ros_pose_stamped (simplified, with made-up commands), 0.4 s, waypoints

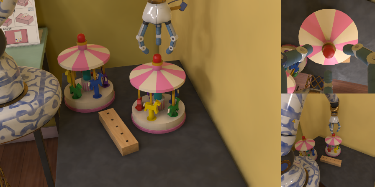R 551 45 272, 0 0 -100, -27 -96 0, 62, tips 0 -40 147, 34 19 147, -33 19 147. Base. Camera 339 -945 759, 12 83 -55, 98 -18 -4
pose: {position: {x: 0.5508, y: 0.0445, z: 0.2723}, orientation: {x: 0.991, y: -0.137, z: 0.002, w: 0.002}}
gripper: {position: 0.0622}
thumb: {thumb_x: 0.0000, thumb_y: -0.0398, thumb_z: 0.1466}
index: {index_x: 0.0337, index_y: 0.0193, index_z: 0.1466}
middle: {middle_x: -0.0335, middle_y: 0.0193, middle_z: 0.1467}
base: {forward: 0.0000, left: 0.0000, turn_left: 0.000}

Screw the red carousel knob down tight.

pose: {position: {x: 0.5503, y: 0.0933, z: 0.2943}, orientation: {x: 0.999, y: -0.054, z: -0.001, w: 0.001}}
gripper: {position: 0.0691}
thumb: {thumb_x: 0.0000, thumb_y: -0.0427, thumb_z: 0.1465}
index: {index_x: 0.0376, index_y: 0.0218, index_z: 0.1465}
middle: {middle_x: -0.0371, middle_y: 0.0211, middle_z: 0.1465}
base: {forward: 0.0002, left: 0.0002, turn_left: 0.000}
